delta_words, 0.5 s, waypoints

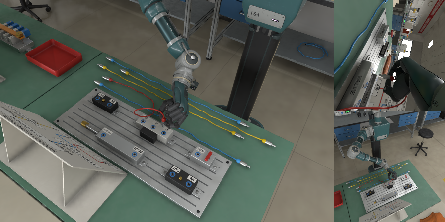R 2 682 548, -75 48 -46, 52 -1 -85, 3, tips 18 34 106, 19 57 107, 7 45 62, -10 43 56, -22 42 51. Base. Camera 782, 2 75 66, 100 -3 0

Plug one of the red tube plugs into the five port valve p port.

R down 6 away 1 tipaway 0 close 3t500504498i501495497m500500500r500500500l501499500 B500500500
